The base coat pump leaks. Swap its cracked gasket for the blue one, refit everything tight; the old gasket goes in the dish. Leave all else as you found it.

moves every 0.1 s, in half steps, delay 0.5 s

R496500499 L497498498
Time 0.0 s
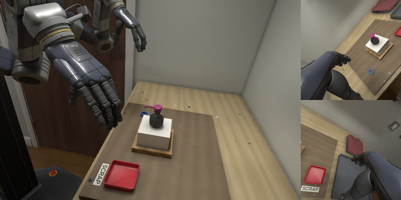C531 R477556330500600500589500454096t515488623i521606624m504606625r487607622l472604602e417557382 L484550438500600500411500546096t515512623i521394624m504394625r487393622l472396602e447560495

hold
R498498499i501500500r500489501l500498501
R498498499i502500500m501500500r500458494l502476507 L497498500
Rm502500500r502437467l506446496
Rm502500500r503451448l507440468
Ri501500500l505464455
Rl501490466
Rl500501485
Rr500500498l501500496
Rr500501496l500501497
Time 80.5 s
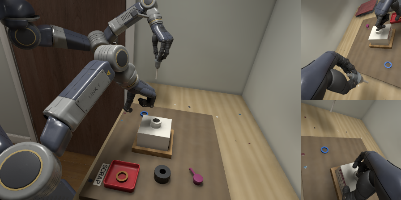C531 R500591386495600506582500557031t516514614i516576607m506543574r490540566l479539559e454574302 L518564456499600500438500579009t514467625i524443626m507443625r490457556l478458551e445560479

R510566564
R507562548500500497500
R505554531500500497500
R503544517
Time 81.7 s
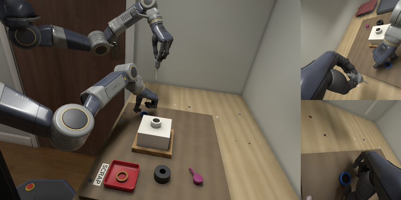C531 R507618427500600500582500558029t516516607i516577607m506543575r490540566l479539560e459576337 L518564456499600500438500579010t515467625i524443626m507443625r490457556l478458551e445560479

R498496496
hold
R497498498
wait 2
R497506498
R497518498
R497524498
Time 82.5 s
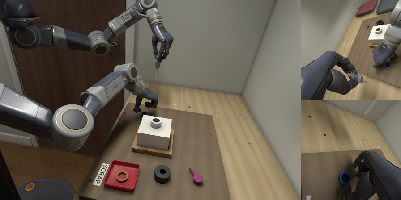C531 R507618427500600500582500558029t516516607i516578607m506543575r490540566l479539560e459576337 L518564456499600500438500579010t515467624i524443626m507443625r490457556l478458551e445560479

R496524499e497504500
R496520499
R497516498
R498510496
hold
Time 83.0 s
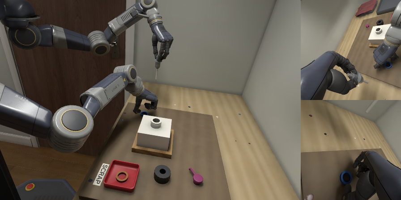C531 R507620427500600500582500558029t516516607i516578607m506543575r490540566l479539560e458577337 L518564456499600500438500579010t515467624i524443626m507443625r490457556l478458551e445560479

hold
Ri500499500
Rt501510499i501491500
Rt500506500i500499500
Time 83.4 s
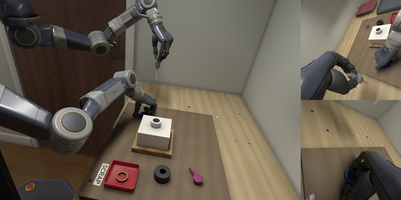C531 R506625427500600500582500558029t516516607i516578607m506543575r490540566l479539560e458578337 L518564456499600500438500579010t515467624i524443626m507443625r490457556l478458551e445560479

R498500499t500505499i500497499m500500498r500500499l500500498
Rt500505498i501496498m500500497r500500497l501500497
Ri501494498m500500497
Rm500500497r500500497l501501497
R498492499t500505499i500495499m500500497r500500497
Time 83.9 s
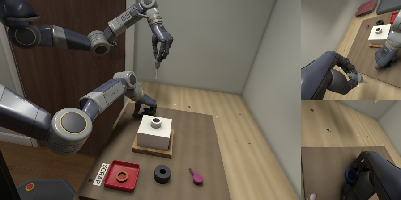C531 R506625427500600500582500558026t517518607i516575607m506543575r490540566l479539560e458579337 L518564456499600500438500579010t515467624i524443626m507443625r490457556l478458551e445560479

R498484499m500500497r500500497l500500498
R498472496500498500500t501506499i501494500m500500497r500500497l500500498
R499462492500496500500i501494499m500500497l500500498
R503454482500490500500t501506498i501493498m500500497r500501497l500501498
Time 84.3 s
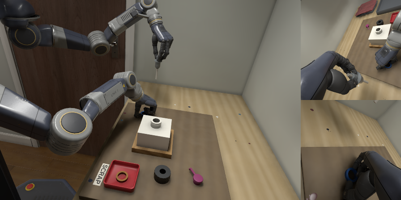C531 R506626427500600500582500558017t517525605i517571606m506543572r490540563l479539557e458579337 L518564456499600500438500579010t515467624i524443626m507443625r490457556l478458551e445560479

R505450469500482500500t501507498m500500497l500501498
R508444456500476500500
R509436447500472500500t500507498m500501498r499501499l500501498e508476452
R510432443500468500500e508472452
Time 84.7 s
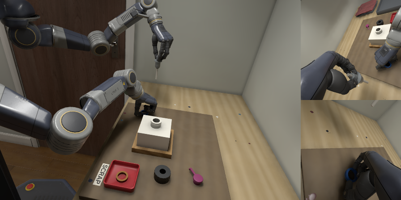C531 R506624427500600500581500558017t517525606i517571606m506544568r490540560l479540555e458578336 L518564456499600500438500579010t515467624i524443626m507443625r490457556l478458551e445560479

R511434441500464500500e505474456
R512442439502464501500r500502499
R512456439500464500500 Lt502485496
R512470439500464500500
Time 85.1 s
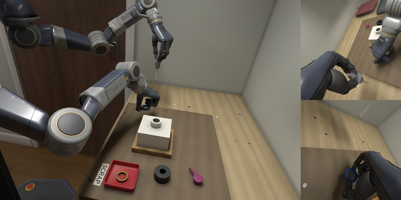C531 R508612420500600500573500568017t517525606i517571607m506544564r490541557l478541552e460574330 L518564456499600500438500579010t515467624i524443626m507443625r490457556l478458551e445560479

R511480438500466500500
R511488438500466500500
R511494441500466500500
R510498446500468500500
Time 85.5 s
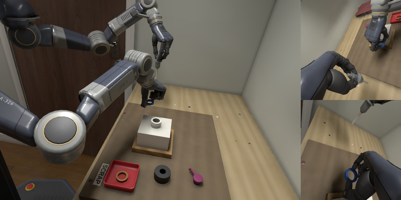C531 R510598408500600501553500584017t517525606i517571607m506545563r490542556l478542551e461569320 L518564456499600500438500579010t515467624i524443626m507443625r490457556l478458551e445560479

R507498453500470500500
R506500462500476500500
R504506471498482499500e504488498
R503514480497490500500
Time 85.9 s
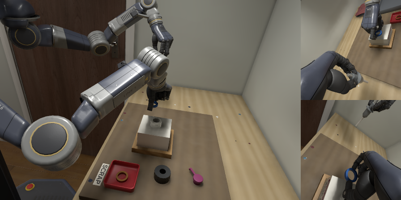C531 R513593394500600501529499596017t517525606i517571607m506545563r490543556l478542550e460568314 L518564456499600500438500579010t515467625i524443626m507443625r490457556l478458551e445560479

R500520490
R498516499
hold
hold
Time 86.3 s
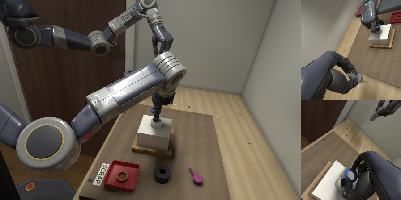C531 R515593385500600501509499600017t517525606i517571607m506545563r490543556l478542550e460567313 L518564456499600500438500579010t515467625i524443626m507443625r490457556l478458551e445560479

hold
hold
R496506499
R496514499
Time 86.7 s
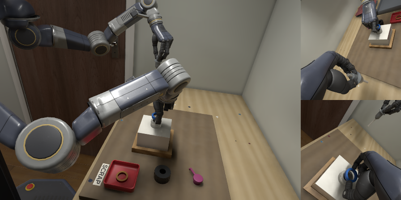C531 R516596382500600500503500600017t517525606i517571607m506545563r490543556l478542550e460567312 L518564456499600500438500579010t515467625i524443626m507443625r490457556l478458551e445560479

R498516499
R498510499
R498506499
hold
hold
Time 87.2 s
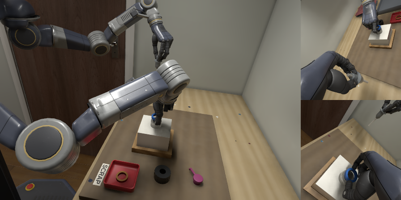C531 R516598382499600500503500600017t517525606i517571607m506545563r490543556l478542550e460568312 L518564456499600500438500579010t515467625i524443626m507443625r490457556l478458551e445560479

hold
hold
hold
R497500500
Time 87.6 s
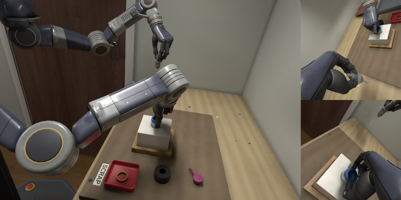C531 R516600382500600500503500600017t517525606i517571607m506545563r490543556l478542550e459569312 L518564456499600500438500579010t515467625i524443626m507443625r490457556l478458551e445560479

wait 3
Rt500504499i500497499
R497498498t500500501i500499500
Rt500498500i500501500
Rt500497500i500503500
Rt500496500i500504500
Rt499494500i499505500m500499503r500499502l500499501
Rm500500506r500497503l501498505
Rm500499507r500498506l500499504
Rm500500506r500499504l501498504
Rt500499500m500500505l501499504
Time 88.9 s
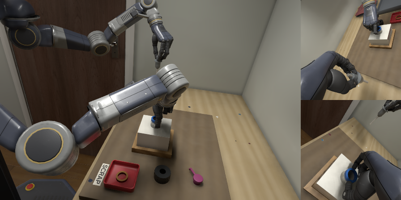C531 R516600382499600500503500600020t517523607i517572607m506545563r490543556l478542550e459569312 L518564456499600500438500579010t515467625i524443626m507443625r490457556l478458551e445560479

R498494499r500500502l501499504
R498488499m500500502r500500502l500500503
R497476500r500500502
R497464500r500500502 Lt504485495
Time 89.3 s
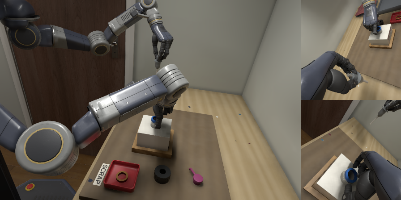C531 R516600382499600500503500600028t516517607i516577607m506544569r490540559l478540554e459569312 L518564456499600500438500579010t515467625i524443626m507443625r490457556l478458551e445560479

R499462487501498498500r500500502 L497498490500502500500
R502470467500496500500r500500502 L497498473500504500500
R504484444500494500500 L497498453500508500500
R509496424500492500500e494490471 L496498435501510498500e513500479
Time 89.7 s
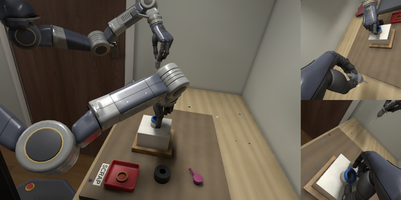C531 R516599382500600500503500600029t516517607i516577607m506544574r490540563l479539559e459568312 L518564456499600500438500579010t515467625i524443626m507443625r490457556l478458551e445560479

R511512411500490500500e491494468 L495498419500512500500e516498475
R510526408500488500500e486502472 L496498408500516500500
R508538414500490500500e488508479 L495498402502518501500
R508542422500492500500e492506484 L494498396502518501500
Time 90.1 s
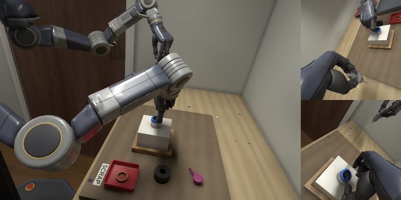C531 R517592379500600500502500600029t516517607i516577607m506544574r490540565l478539559e460565311 L518564454499600500440500580010t515467625i524443626m507443625r490457556l478458551e446560478

R505540432500492500500 L494496396500516500500
R504536444500494500500 L494496396500516500500
R503534462500496500500 L494498396499518502500
R501536481 L494498396499518502500
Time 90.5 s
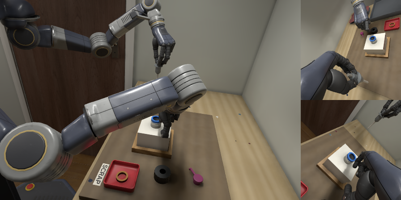C531 R519594361500600500494500600029t516517607i516577607m506544574r490540566l478539559e458565304 L518564437500600500448500585010t515467625i524443626m507443625r490457556l478458551e449560472

R498534493497498500500 L495498399500518500500
R496528499 L495498402500516500500
R497518500 L494506416500514500500
L495516439500510500500
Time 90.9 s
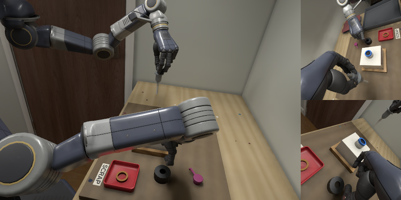C531 R521603345500600501488499599029t516517607i516577607m506544574r490540566l478539559e455567301 L517564414499600501459498591010t515467625i524443626m507443625r490457556l478458551e454559461

L498530466498506499500
L498548489t502485496m499504499
L497558500e494536511
R498498503 L498558503
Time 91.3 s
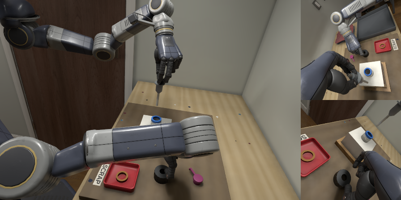C531 R521611342500600500487500599029t516517607i516577607m506544574r490540566l478539559e455569301 L516563391498600502472498596010t515467625i524443626m507443625r490457556l478458551e458555447

L498550503
L496538502
L496522502
hold
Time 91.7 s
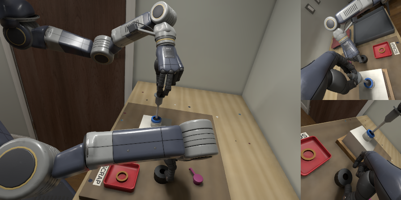C531 R522612342500600500487500599029t516517607i516577607m506544574r490540566l478539559e455569302 L516570381498600502478498597010t515467625i524443626m507443625r490457556l478458551e458558441

L497500500
hold
hold
hold
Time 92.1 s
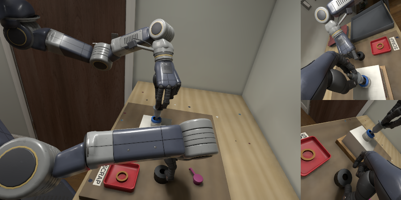C531 R522612342500600500487500599029t516517607i516577607m506544574r490540566l478539559e455569302 L516582382498600502478498597009t514467625i524443626m506443625r490457556l478458551e457565443

hold
R496498505 L496498505
hold
R496498502 L498498503
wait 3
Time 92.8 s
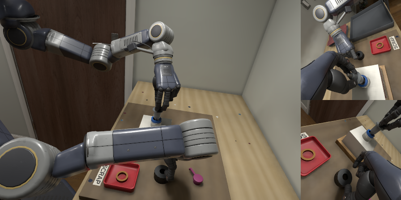C531 R522612342500600500487500599029t516517607i516577607m506544574r490540566l478539559e455569302 L516583381498600502477498597009t514467625i524443626m506443625r490457556l478458551e457566443

Rt501498504i500503506m500500504
Rt502491512i501512514m499505522
Rt502482516i504521516m498523542
Rt498476511i504520510m499554543
Rt498481504i506513503m500555526
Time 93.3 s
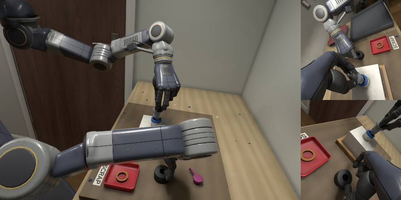C531 R521612343500600500487500599029t516517607i516577607m506544574r490540566l478539559e455570302 L516583382498600501477498597009t514467625i524443626m506443625r490457556l478458551e457566444

Ri505506499m502535506
Rt499497499m502515499
hold
hold
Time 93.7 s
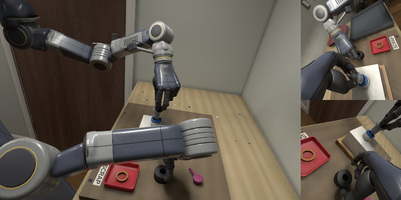C531 R521612343500600500487500599059t518502622i518597624m504557610r490540566l478539559e455570302 L516583382498600501477498597009t514467625i524443626m506443625r490457556l478458551e457566444

hold
hold
hold
hold
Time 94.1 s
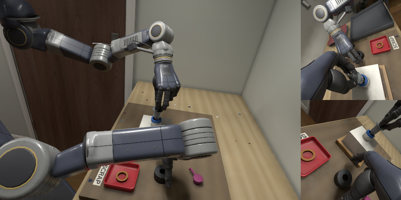C531 R521612343500600500487500599096t516488623i524606624m506605625r490540566l478539559e455570302 L516583382498600501477498597009t514467625i524443626m506443625r490457556l478458551e457566444

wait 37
R496508502t500514501i500487501m500490500 L494502501502500497500t503478492i496515494m500508496r500500501l501500501
R496518502t500517501i500484501m500487500 L493508502502500494500t505470487i496519491m500512493
R496524502t500515501i500486501m500487501 L496512502
R495524504t500512500i500488500m500487500 L497516500t505470487i495519491r500500499
R496520502t500507500i500495500m500489500 L497520500l500500499
R497512500i500496500m500495500 L496520502t506475490i495517493m498511495
R497506500t500503500 L498526503t507471488m499511495
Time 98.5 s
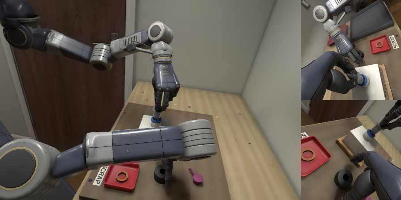C531 R521613343499600500487500599088t515496624i524597625m507600625r490540566l478539559e455570302 L516583382500600502478497597009t514467625i523443626m506443625r490457556l478458551e456566444

Rt501512499i499493499m500496499r500500498l501500499 L499534502t507469487i499519492m499512495
Rt500504500i500498500m500497500r500500499l501500500 L498540503i495519491m499512494
R499498502t500497500i500501500m500499500r500500501 L498538503
Rr500500501l500500501 L498536503
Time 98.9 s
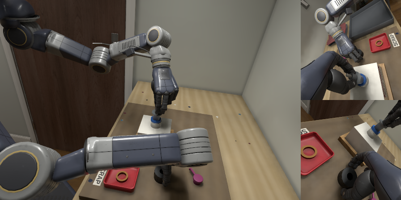C531 R521618343500600500487500599059t515510624i524584625m506585625r490540566l478539559e454572302 L516587382501600502478498597010t512467624i520442625m507443625r490457556l478458551e455569444

L498534503i504519492
L499540504t505467486i504517494m500512494
L498544503
L496544502
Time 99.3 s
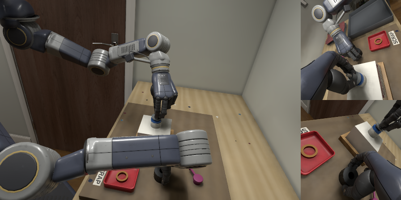C531 R521619343500600500487500599049t515517624i523581625m506582625r490540565l479539559e454573303 L516592382501600502478498597009t513467624i518441626m506443625r490457556l478458551e454572445

hold
L498534503
L498524503
L498514503
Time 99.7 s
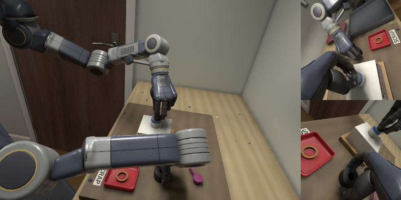C531 R520619343500600500487500599056t515512624i524582625m506582625r490540566l479539560e454573303 L516593382503600501477500597009t515467624i523443625m505444624r490457556l478458551e454573445

L496506502
L496504502
hold
hold
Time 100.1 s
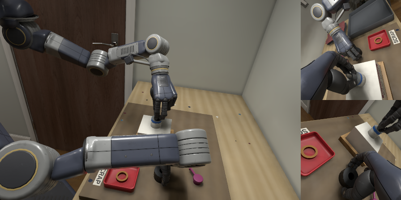C531 R521619343500600500487500599056t515512624i524582625m506582625r490540566l479539560e454573303 L516593382502600501477499597008t515467624i522443625m505444624r490457556l478458551e454573445

hold
Rt500505500i500496500m500496500 Lt503476491i499514495m500510495
Rt500506500i500495500m500495500 Lt501492498i500505499m500503499
Ri500495500m500495500 L497504500t500501500i499499500m500499500
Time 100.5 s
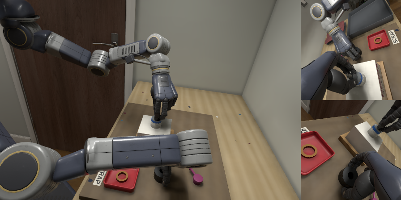C531 R521619343500600500487500599056t515512624i524582625m506582625r490540566l479539560e454573303 L516592382501600502477498597009t515466624i523442626m505444625r490457556l478458551e454573445

Rt500504500i500495500m500495500 Lt500502500i498498500m500497500
Rt500504500i500495500m500495500 Lt500503500i499497500m500496500
Rt500502500i500499500m500499500 L498504503t500504500i499496500m500495500
Rt500508499i500498500m500498499r500500498l500500498 Lt500511499i500485499m501487500r500502504l501502504
Rt501515497i499495499m500495498r500500497 Lt500516500i500475499m501481501r500501504l500501503
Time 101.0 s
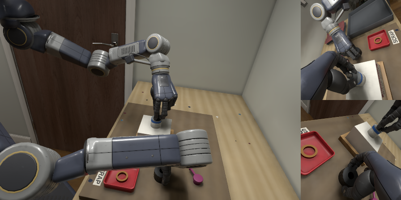C531 R521619343500600500487500599047t515516624i524578625m506578625r490540566l479539560e454573302 L516592382501600502477498597009t515467625i524442626m504444625r490457556l478458551e454573445

Rt501516497i499494499m500494498r500500497l501500497 Li501475498r500502507l501502506
Rt501516497i499491498m500491498r500500497 Lt500507500i501490499m501492500l500501503
Rr500500497l501501497 Li501502501r500500503l500500503
Rr500500497 Li501506502r500500502l500500502
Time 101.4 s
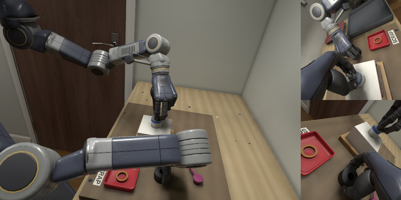C531 R521619343500600500487500599044t515517624i524576625m506576625r490540566l479539560e454573302 L516592382501600502478498597018t515472625i522439626m504438625r490457556l478458551e454573445

Ri499492499r500500497l500500498 L497496500r500500502
Rr500501497l500500498 L497490500i500502500r500500502
L497480500l501500501
L497466500r500500501e510474500
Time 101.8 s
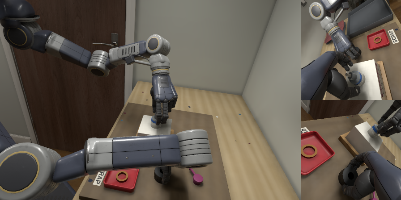C531 R521619343500600500487500599042t515519624i524575625m507576625r490540562l479539556e454573302 L516593382501600502477498597053t514486624i523415624m506421625r490460563l478461557e454573445

R497496500r499501498l500501498 L496454502
R497480500 L494446508497498498500
R496462502e506480495 L489448514495496496500
R496444509r500502499l500501499 L475468534488488493500
